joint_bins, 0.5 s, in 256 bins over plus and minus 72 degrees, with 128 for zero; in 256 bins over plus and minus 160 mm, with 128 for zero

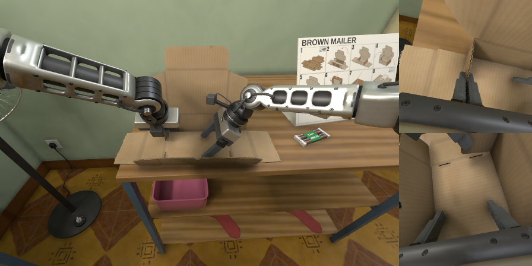R joints 89 28 -107 79 -56 47 -57, 506 -20 18, -1 59 -80, 100 2 0, 85. L joints 110 24 -127 100 -105 53 83, 531 109 47, 45 1 -89, 1 -100 0, 3. Torso joints 331. Base. Head 0 42. Camera 121 0 412, 75 0 -67, 0 -100 0

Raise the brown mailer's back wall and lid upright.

128 128 128 128 128 128 128 196 127 128 127 130 125 128 132 8 128 128 128 128 128 128
